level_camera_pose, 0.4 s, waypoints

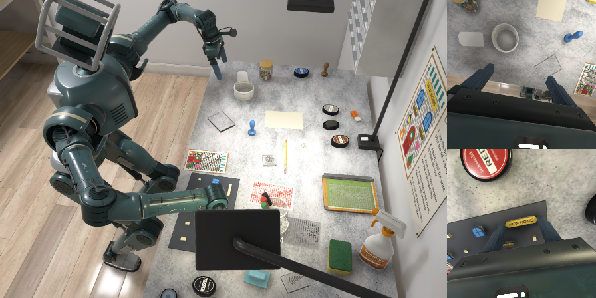R -38 1062 613, 0 100 0, -19 0 -98, 65. L -22 903 1284, 26 96 -5, -17 0 -98, 110. Base. Camera 1086, -1 73 68, 100 2 0
R491766403500600500481500402065 L495726571526596495483500402110 B500500500

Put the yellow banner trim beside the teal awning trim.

R491755410500600500480500402060
